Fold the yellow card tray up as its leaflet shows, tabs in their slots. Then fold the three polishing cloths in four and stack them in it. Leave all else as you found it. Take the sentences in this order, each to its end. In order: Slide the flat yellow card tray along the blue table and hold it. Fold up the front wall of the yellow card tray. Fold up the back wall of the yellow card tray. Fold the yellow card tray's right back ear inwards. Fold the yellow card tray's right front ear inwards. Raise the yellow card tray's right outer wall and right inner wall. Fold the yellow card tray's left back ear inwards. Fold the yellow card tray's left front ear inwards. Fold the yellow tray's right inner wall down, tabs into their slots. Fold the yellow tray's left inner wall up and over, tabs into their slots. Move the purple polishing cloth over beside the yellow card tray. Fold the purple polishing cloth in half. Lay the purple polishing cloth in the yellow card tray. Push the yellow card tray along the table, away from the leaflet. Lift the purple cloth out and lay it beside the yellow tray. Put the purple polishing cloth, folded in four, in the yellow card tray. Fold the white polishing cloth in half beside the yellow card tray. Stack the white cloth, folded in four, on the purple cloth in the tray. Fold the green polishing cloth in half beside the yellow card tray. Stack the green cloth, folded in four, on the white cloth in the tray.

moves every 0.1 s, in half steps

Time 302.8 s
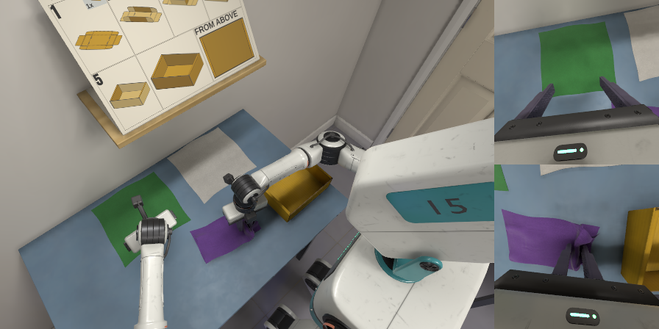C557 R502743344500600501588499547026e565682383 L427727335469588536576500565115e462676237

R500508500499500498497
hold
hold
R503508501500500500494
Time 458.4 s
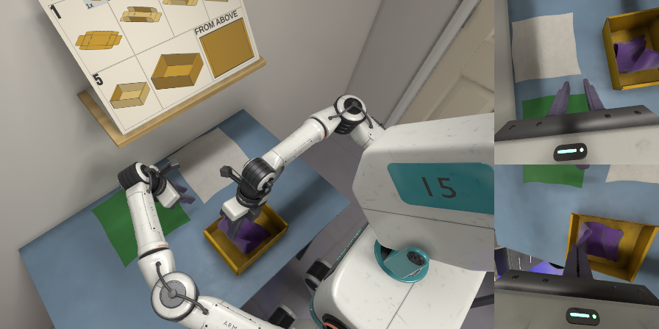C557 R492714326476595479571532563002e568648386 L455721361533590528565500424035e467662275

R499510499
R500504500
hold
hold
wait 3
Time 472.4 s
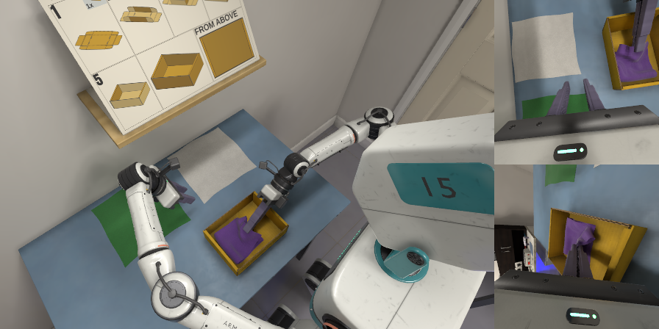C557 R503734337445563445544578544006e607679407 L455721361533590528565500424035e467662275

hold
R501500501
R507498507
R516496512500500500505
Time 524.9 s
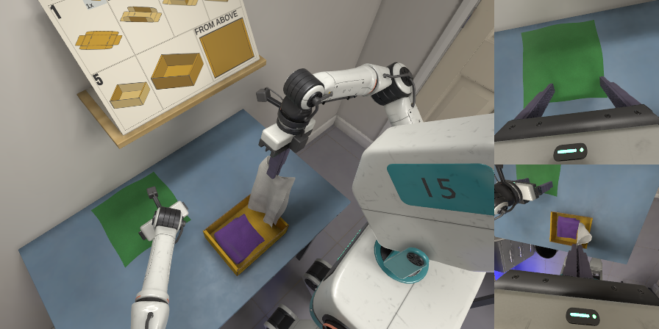C557 R519668350487598488574518565002e590627392 L433734345470588536576500565115e461657248

R497540494
R500532500500500500500
R499526501
R500520500
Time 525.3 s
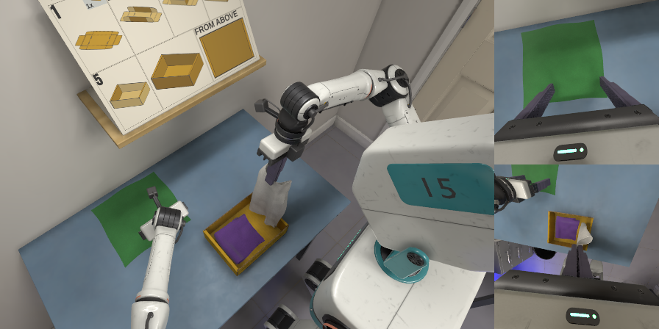C557 R518675350486598488574518565002e590630394 L433734345470588536576500565115e461657248

R500512500
R500506500
hold
hold
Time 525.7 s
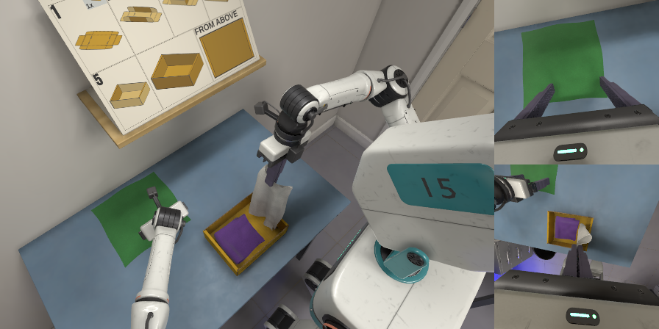C557 R518676350486598488574518565002e590630394 L433734345470588536576500565115e461657248

hold
hold
hold
hold
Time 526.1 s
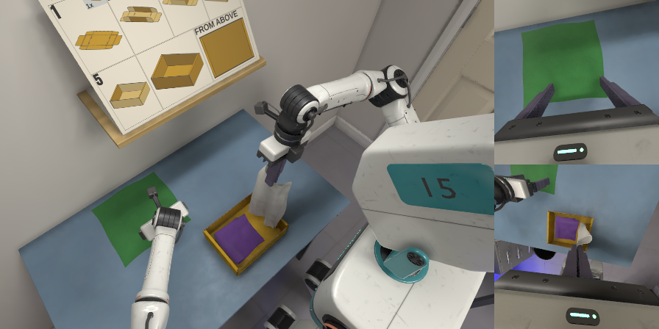C557 R518676350486598488574518565002e590630394 L433734345470588536576500565115e461657248

hold
hold
hold
hold
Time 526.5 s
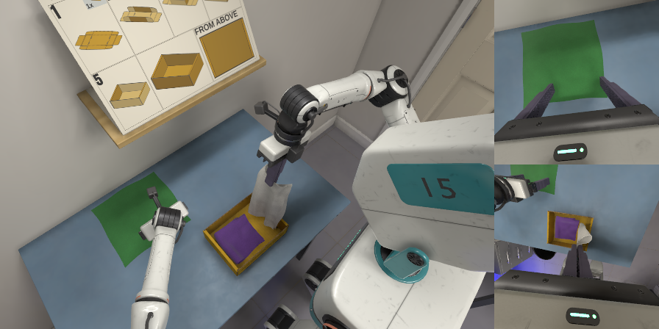C557 R518676350486598488574518565002e590630394 L433734345470588536576500565115e461657248

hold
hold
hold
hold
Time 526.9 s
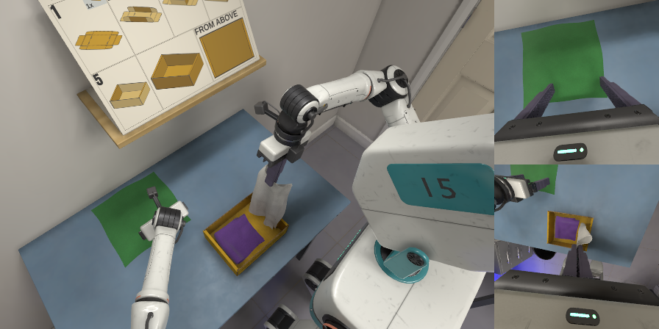C557 R518676350486598488574518565002e590630394 L433734345470588536576500565115e461657248

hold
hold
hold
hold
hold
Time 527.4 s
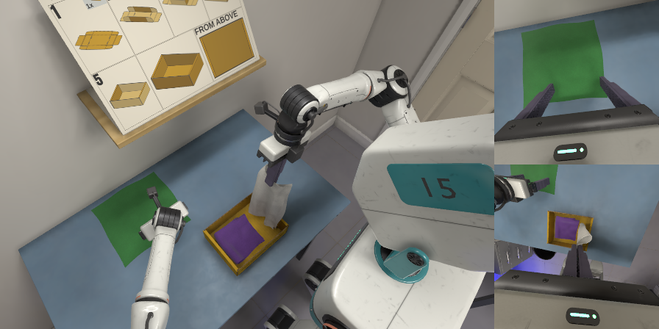C557 R518676350486598488574518565002e590630394 L433734345470588536576500565115e461657248

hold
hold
R500506503501500499500
R499512504
R500518503
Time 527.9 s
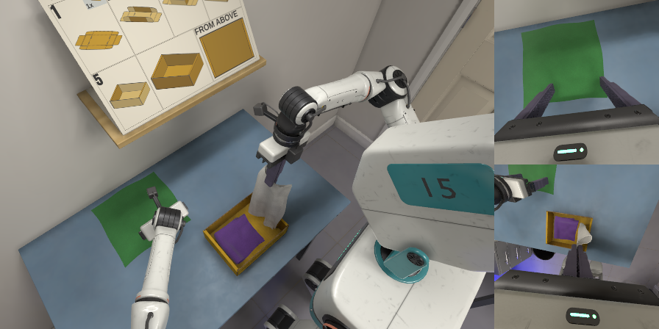C557 R518678350487599489574517565002e589631394 L433734345470588536576500565115e461657248

R501520501
R501518501501500499500
R500514500503500497500
R496514496503500497500
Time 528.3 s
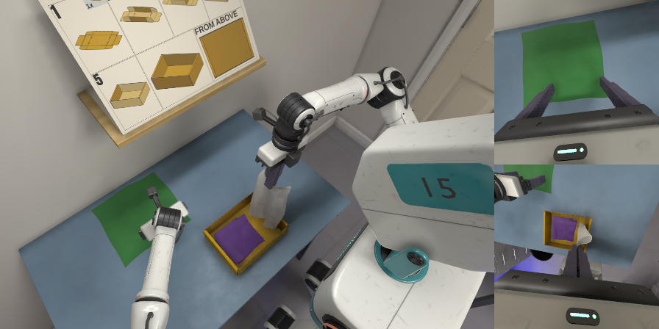C557 R518682350488599490574515565002e589632395 L433734345470588536576500565115e461657248

R493512493503500497500
R489510492504500496500
R486508489504500496500
R483508483503500497500
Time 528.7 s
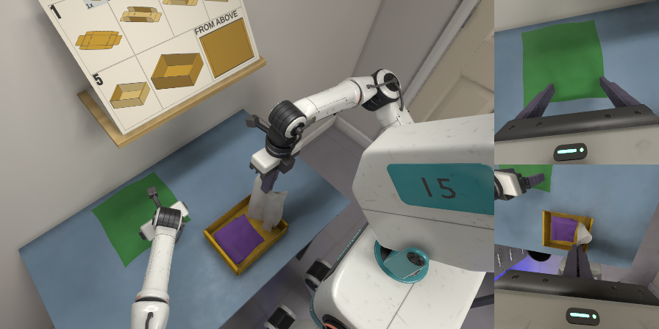C557 R516684348491599493575511566002e585632392 L433734345470588536576500565115e461657248

R481508482503500497500
R478508482
R478508482
R478506482
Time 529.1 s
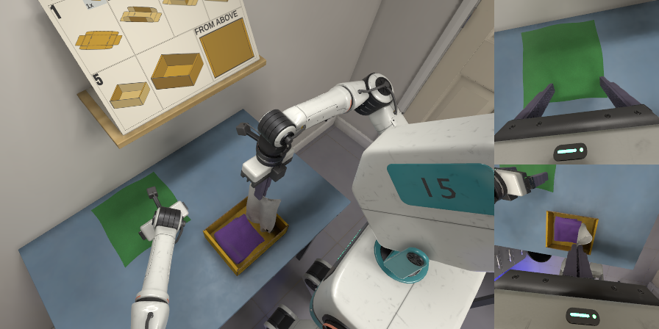C557 R511686344493600494575510566002e579632388 L433734345470588536576500565115e461657248

R478506482
R478508479
R477510481
R477512481
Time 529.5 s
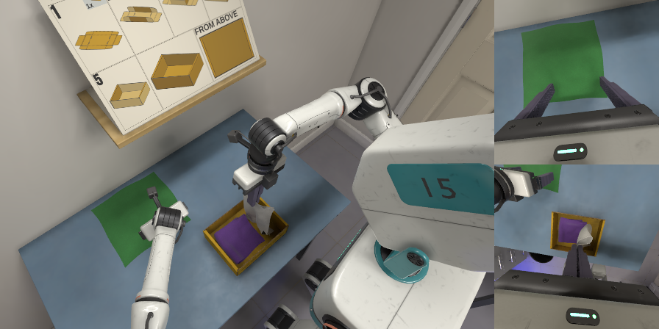C557 R506688340493600493575510566002e574632385 L433734345470588536576500565115e461657248

R477514481
R478518482499500501500
R481522482497500503500
R481526482496500504500
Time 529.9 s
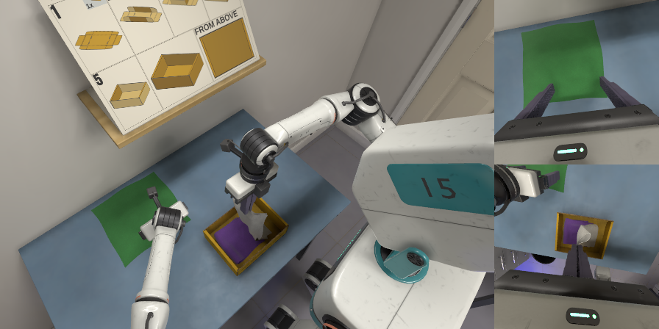C557 R501692335491599492575512566002e570634382 L433734345470588536576500565115e461657248

R481528482496500504500
R481528485497500506500
R481530485497500506500
R483530483496500504500
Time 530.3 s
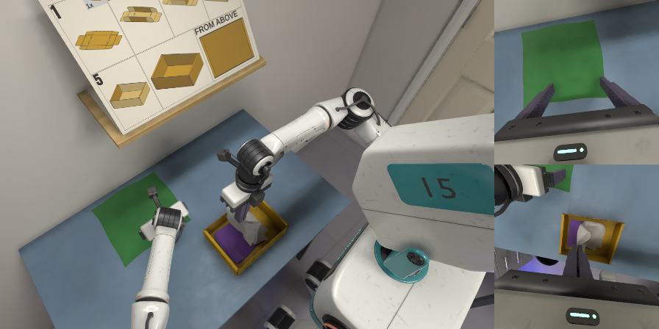C557 R497698332488599490574516565002e567638381 L433734345470588536576500565115e461657248

R483530483494500506500
R484532488493500507500
R487532490493500507500
R490530490493500507500
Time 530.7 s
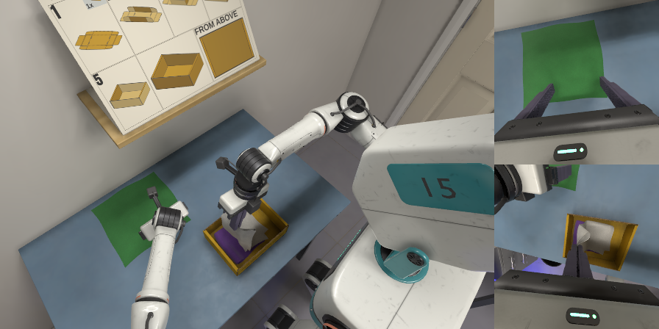C557 R494705329483597485573523564002e566642382 L433734345470588536576500565115e461657248

R493526493496500507500
R496522496496500504500
R497516497496500504500
R500510500
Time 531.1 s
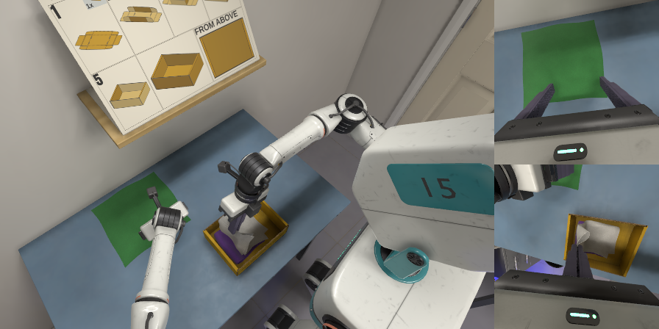C557 R493710328480596482572527564002e567646385 L433734345470588536576500565115e461657248

R500504500
hold
hold
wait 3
R501500501
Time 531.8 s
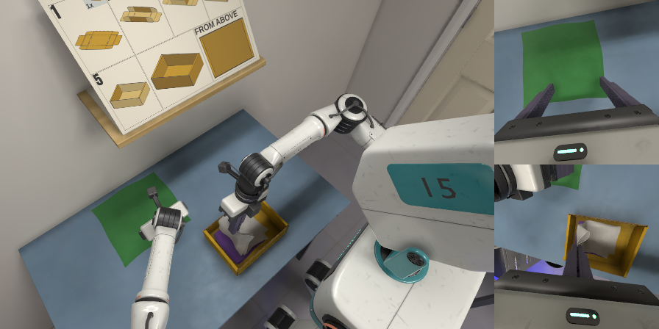C557 R493710328480596482572527564002e567646385 L433734345470588536576500565115e461657248

R506504506496502504500e514498514
R509508511492502509500
R514510517489500512500
R519514518488500513500
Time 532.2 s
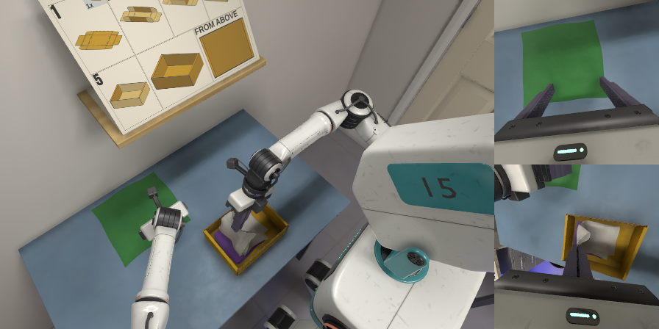C557 R496712331473593476570536561002e573648390 L433734345470588536576500565115e461657248

R520518519485500516500
R520520519485500516500
R523522519485500516500
R522524518485500516500
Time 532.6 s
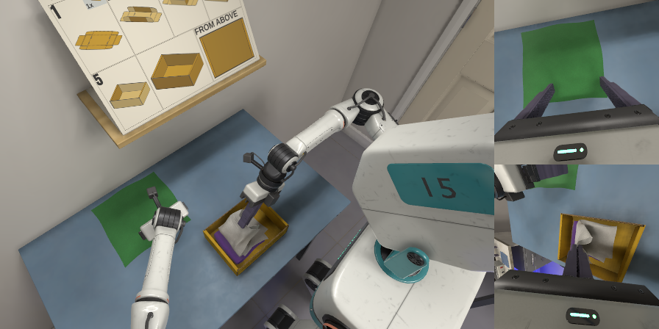C557 R500717335461586466565551556002e586655400 L433734345470588536576500565115e461657248

R520526519486500517500
R520526519486500517500
R519526518483500517500
R516528515483500517500
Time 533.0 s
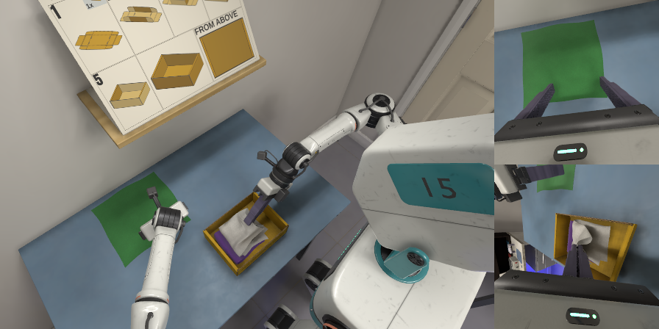C557 R505722339451576457557566549002e600665407 L433734345470588536576500565115e461657248

R514526514488500516500
R512522511489500514500
R509520508489500512500
R506516508490500510500
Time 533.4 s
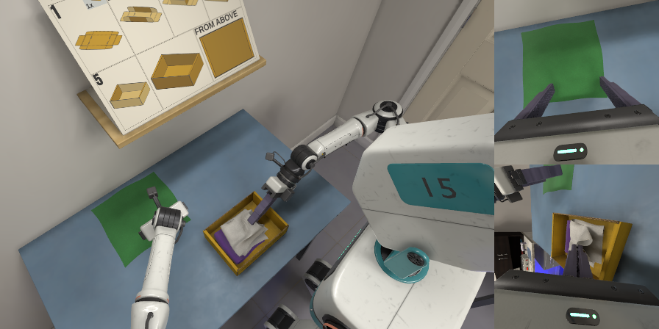C557 R507727342443566451550575543002e611674408 L433734345470588536576500565115e461657248

R503512506492500509500
R501508504494500506500
hold
hold
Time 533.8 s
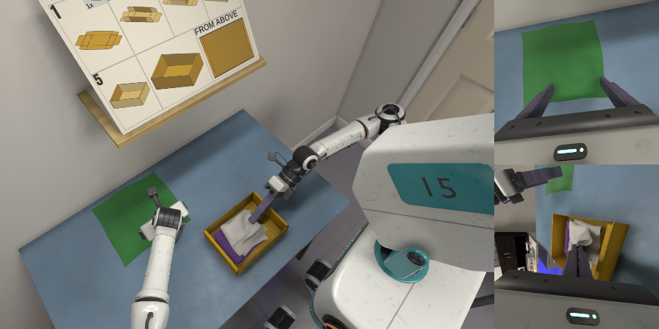C557 R507729342441563449548578541002e615677408 L433734345470588536576500565115e461657248

hold
hold
hold
R500500497
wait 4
R503498494
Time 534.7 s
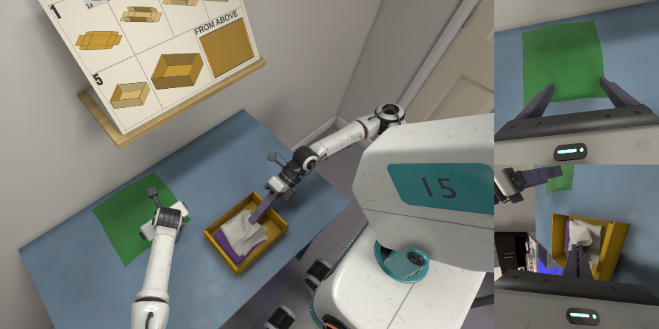C557 R507729342441563449548578541002e614677408 L433734345470588536576500565115e461657248

R508496489
R512498484503498500500
R515500481504498499500
R514504480503500497500
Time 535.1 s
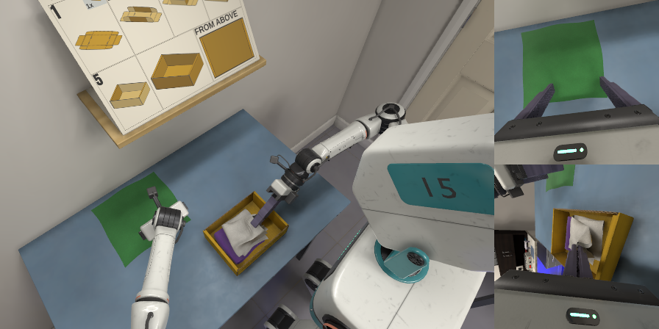C557 R510728339442564450548577543002e614676408 L433734345470588536576500565115e461657248

R511508483503500497500
R508512489504500499500e492492500
R504514493508500500500
R497512500513500504500
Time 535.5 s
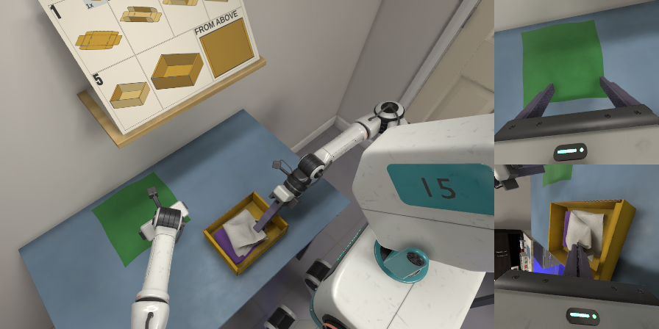C557 R511731336442566452549575545002e613675408 L433734345470588536576500565115e461657248

R492510509517500508500
R489510512519500510500
R489510512519502512500
R488508513520502514500
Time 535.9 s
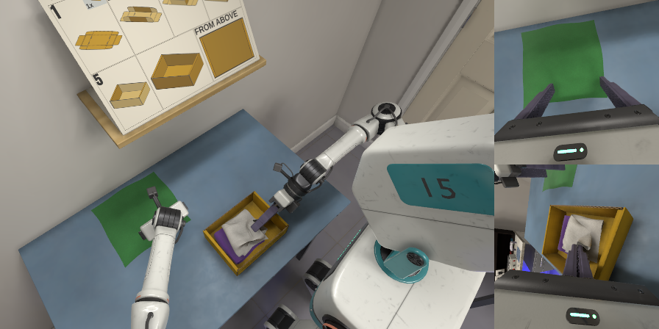C557 R509733338437568462543571555002e611676408 L433734345470588536576500565115e461657248

R489506514523502514500
R488506513524502515500
R489506512524502515500
R490504510521502515500
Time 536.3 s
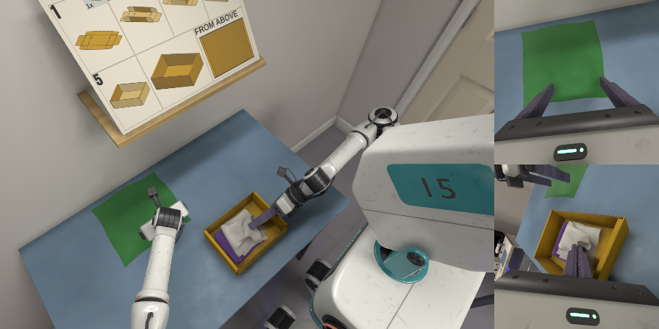C557 R507734341430566475537565567002e611681407 L433734345470588536576500565115e461657248

R492502509517500514500e499514496
R494502506510500507500e499506499
Re500502500
hold
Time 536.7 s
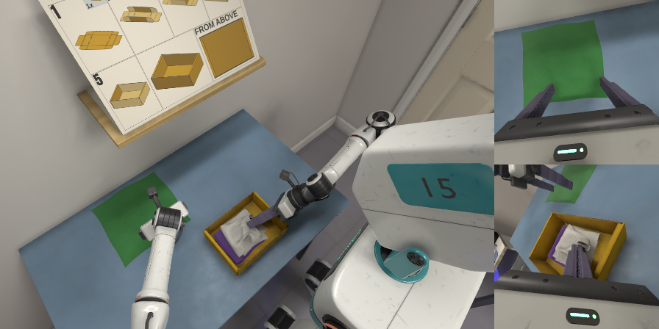C557 R506735342426564480533561572002e610683406 L433734345470588536576500565115e461657248

hold
R501492499497502492500
R501484496493504482500
R497476492491506472500
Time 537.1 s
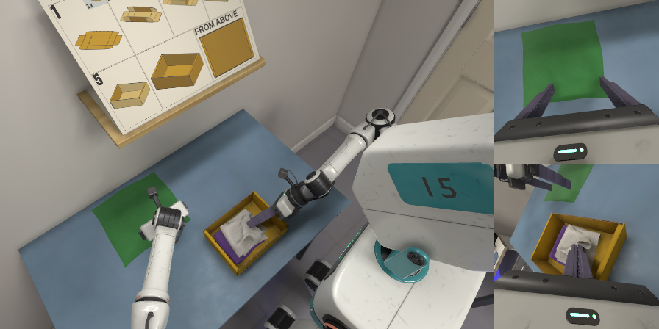C557 R506733342430568479538561570002e608680407 L433734345470588536576500565115e461657248

R493472490494508466500
R490468487497508463500e426434487
R487466485498506462500e420432479
R484466485498506462500
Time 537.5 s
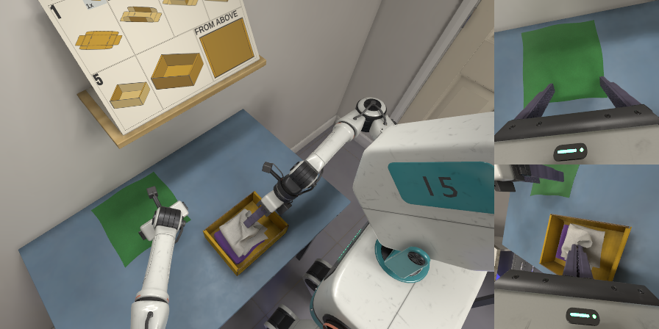C557 R503726339449584480557550565002e593666404 L433734345470588536576500565115e461657248

R484468485499504463500
R486470486502502466500
R487476485505502469500
R490480487507502473500
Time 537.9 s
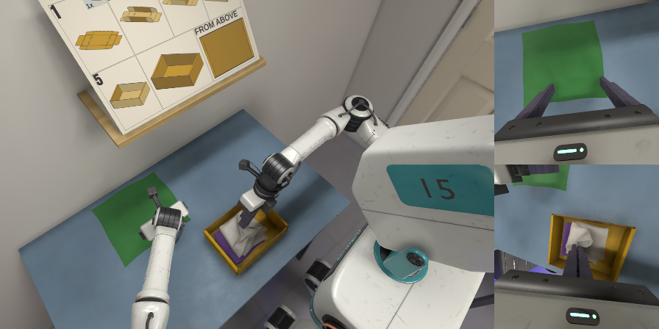C557 R500720336472594482570533564002e577658395 L433734345470588536576500565115e461657248

R491484492508502477500
R494492494504502487500
R499498499501500496500
hold
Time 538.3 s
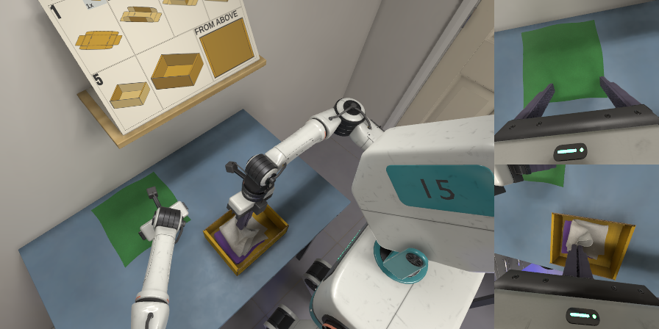C557 R499718335483597486573522564002e570655390 L433734345470588536576500565115e461657248

hold
hold
hold
R499508501504500493500
R499516501510500487500
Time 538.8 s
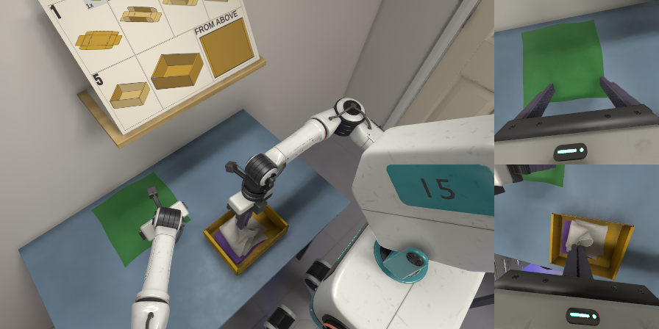C557 R499718335485598487574520564002e569654389 L433734345470588536576500565115e461657248

R500520503511500486500
R504520504512500487500
R507520507511500488500
R509520511510502490500
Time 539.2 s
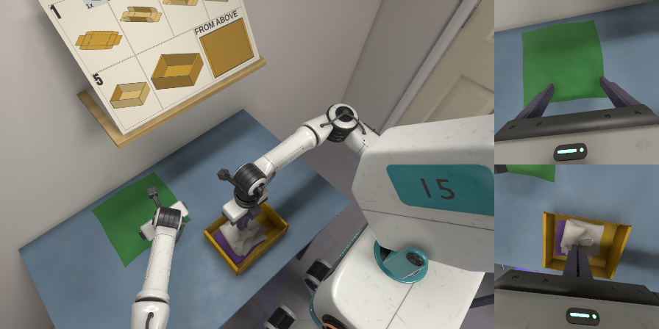C557 R500723336495600495575507566002e564654383 L433734345470588536576500565115e461657248

R512520511508500491500
R512518511507500493500
R512518511
R512518511
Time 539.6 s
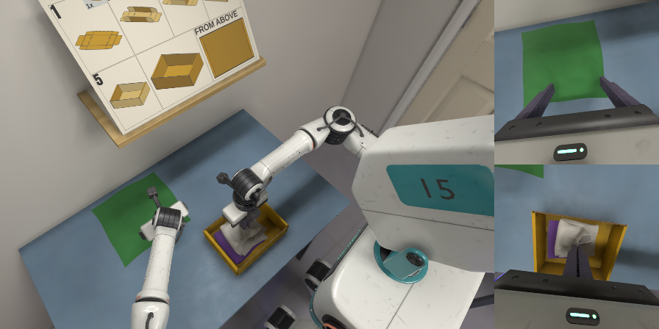C557 R502727338500600500576500565002e563655382 L433734345470588536576500565115e461657248

R512516511
R509512508
R504508504
hold
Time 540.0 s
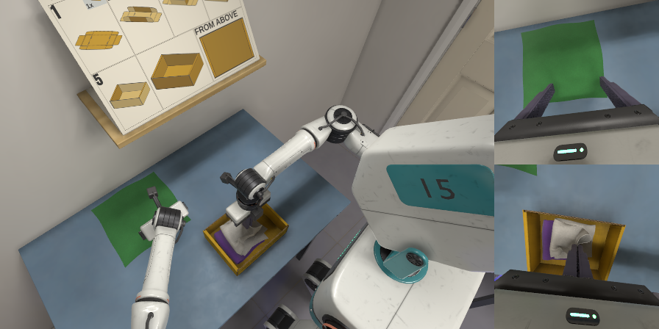C557 R504730340500600500576500565002e564656384 L433734345470588536576500565115e461657248

hold
hold
R506500503499500501513
R510500507499498501528
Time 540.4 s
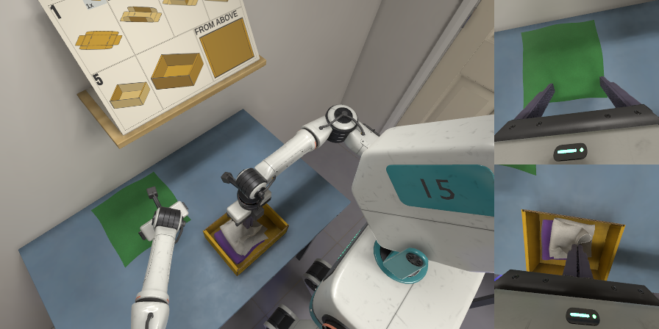C557 R505730341499600499575501566002e565656385 L433734345470588536576500565115e461657248

R514500511497498503500
R516502512497500503530
R517500517497500503500
R520498519497500503500
